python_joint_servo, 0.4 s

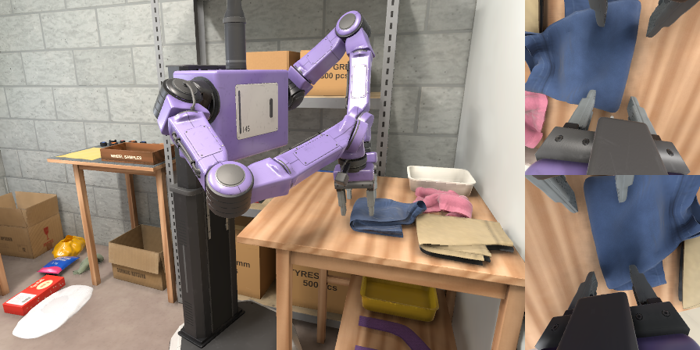R joints 54 22 114 106 -83 -115 4, 437 17 44, 7 20 -98, 95 28 12, 60. L joints 141 19 23 131 -71 -26 12, 401 137 43, 16 -13 -98, -95 -28 -12, 59. Torso joints 708. Base. Camera 763 -835 393, -57 77 -28, 80 59 -1
right.servo_j([0.944, 0.380, 1.989, 1.853, -1.440, -2.008, 0.074])
right.gripper.move(0.060)
left.servo_j([2.458, 0.337, 0.404, 2.280, -1.247, -0.456, 0.211])
left.gripper.move(0.059)
torso.move(0.708)
base.move(0.000, 0.000, 0.000)

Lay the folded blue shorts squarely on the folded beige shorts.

right.servo_j([0.898, 0.383, 1.969, 1.831, -1.521, -1.946, 0.019])
left.servo_j([2.401, 0.248, 0.363, 2.254, -1.390, -0.349, 0.317])
base.move(0.000, 0.000, 0.001)
